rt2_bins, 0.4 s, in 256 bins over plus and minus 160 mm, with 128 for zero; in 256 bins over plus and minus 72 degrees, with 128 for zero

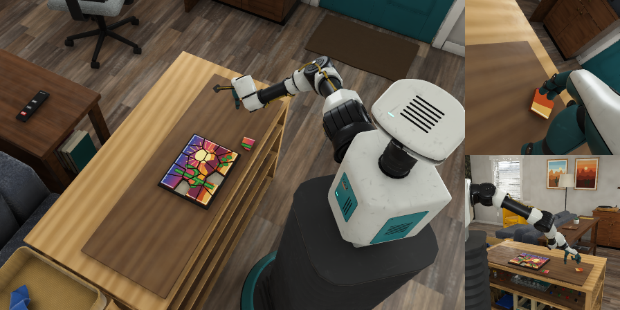R 165 -742 76, 0 -3 -100, -11 -99 3, 77, tips 15 1 124, 24 93 126, 6 93 126, -10 41 66, -21 39 59. Base. Camera 442 377 1428, -13 -52 -84, -98 21 2

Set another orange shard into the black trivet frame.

0 109 91 115 129 127 115 50 128 128 128 128 128 128 128 128 128 128 128 128 128 128 128 128 128 128
